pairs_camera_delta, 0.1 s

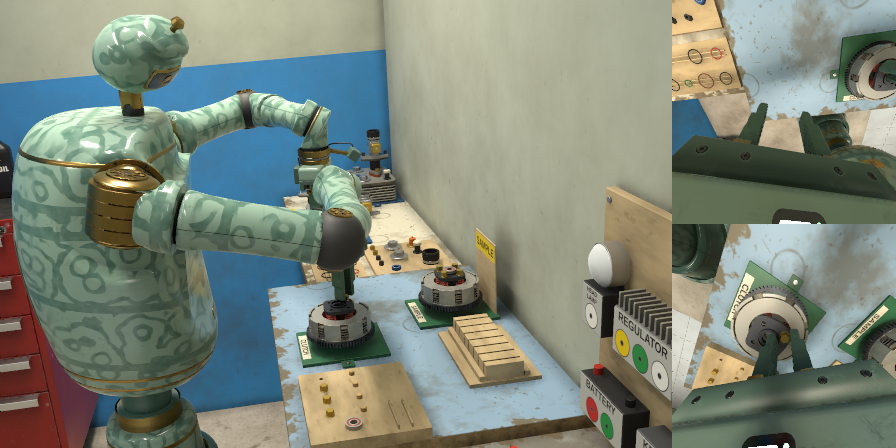R 17 132 1438, 7 95 31, 60 -29 75, 19. L -36 -17 1600, 7 95 31, -21 32 -93, 45. Base. Camera 1519, -7 -95 -31

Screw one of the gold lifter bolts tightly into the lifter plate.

R: position x=+1 y=+0 z=-1 rotation rx=-2.2 ry=-27.5 rz=-8.9 | L: position x=+0 y=+0 z=+0 | base forward=+0 left=+0 turn_left=+0.0
